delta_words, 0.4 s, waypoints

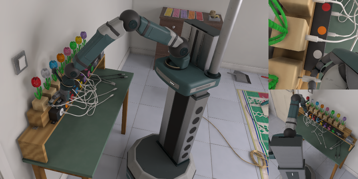R -368 797 892, -66 53 -53, 28 83 47, 0, tips 16 35 106, 20 55 108, 6 45 62. Base. Camera 1040, 4 59 81, 100 -7 0

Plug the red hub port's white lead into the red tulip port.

R left 6 up 1 near 1 tipaway 0 close 1t505528480i505475479m500500501 B500500500
